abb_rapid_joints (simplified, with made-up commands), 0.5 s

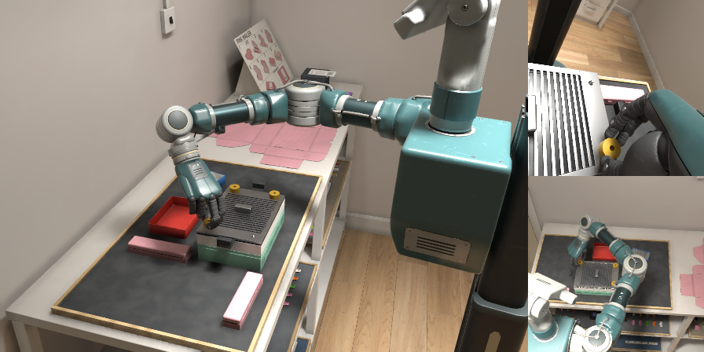R joints 86 16 -88 68 123 -95 -97, 508 38 119, -1 -1 -100, -87 49 0, 18, tips 15 29 124, 23 62 125, 6 62 124, -10 42 56, -22 42 51. Torso joints 641. Base. Camera 21 855 743, 35 -81 -48, -91 -41 2
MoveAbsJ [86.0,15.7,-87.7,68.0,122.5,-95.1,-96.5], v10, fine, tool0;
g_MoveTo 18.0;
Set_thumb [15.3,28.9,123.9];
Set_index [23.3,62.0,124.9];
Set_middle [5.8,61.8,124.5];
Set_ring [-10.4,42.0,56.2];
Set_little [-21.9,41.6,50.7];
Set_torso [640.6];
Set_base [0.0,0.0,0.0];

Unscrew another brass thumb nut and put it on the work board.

MoveAbsJ [87.4,16.5,-86.7,73.1,123.7,-89.1,-84.4], v80, fine, tool0;
g_MoveTo 3.0;
Set_thumb [15.4,43.2,119.9];
Set_index [22.6,56.4,123.0];
Set_middle [5.8,55.4,121.9];
Set_ring [-10.6,42.2,56.2];
Set_little [-21.4,41.7,50.5];
Set_torso [645.6];
